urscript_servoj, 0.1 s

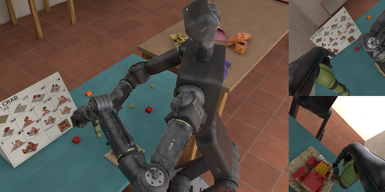R joints 61 -12 -90 62 -81 83 87, 291 157 80, -1 -1 -100, -96 28 1, 5, tips 16 30 106, 19 56 108, 6 45 62, -10 43 56, -22 42 51. L joints 58 82 -43 128 84 -70 20, 400 288 335, 0 0 -100, -90 44 0, 72, tips 15 12 123, 15 -105 124, 6 -44 74, -10 -40 66, -22 -40 59. Torso joints 476. Base. Camera 29 981 1164, 17 -74 -65, -97 -25 4
servoj([1.0589, -0.2096, -1.5648, 1.0805, -1.4131, 1.4541, 1.5203]) # right
rq_move(242) # right
set_thumb([0.016, 0.030, 0.106]) # right
set_index([0.019, 0.056, 0.108]) # right
set_middle([0.006, 0.045, 0.062]) # right
set_ring([-0.010, 0.043, 0.056]) # right
set_little([-0.022, 0.042, 0.051]) # right
servoj([1.0061, 1.4256, -0.7419, 2.2317, 1.4661, -1.2193, 0.3438]) # left
rq_move(65) # left
set_thumb([0.015, 0.012, 0.123]) # left
set_index([0.015, -0.105, 0.124]) # left
set_middle([0.006, -0.044, 0.074]) # left
set_ring([-0.010, -0.040, 0.066]) # left
set_little([-0.022, -0.040, 0.059]) # left
set_torso([0.476])
set_base([0.000, 0.000, 0.0000])

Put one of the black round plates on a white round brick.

servoj([1.0525, -0.2090, -1.5663, 1.0725, -1.4158, 1.4473, 1.5065]) # right
rq_move(255) # right
set_thumb([0.016, 0.033, 0.105]) # right
set_index([0.020, 0.049, 0.105]) # right
set_ring([-0.011, 0.043, 0.056]) # right
set_little([-0.022, 0.042, 0.050]) # right
rq_move(66) # left
set_middle([0.006, -0.044, 0.075]) # left
set_little([-0.021, -0.040, 0.059]) # left
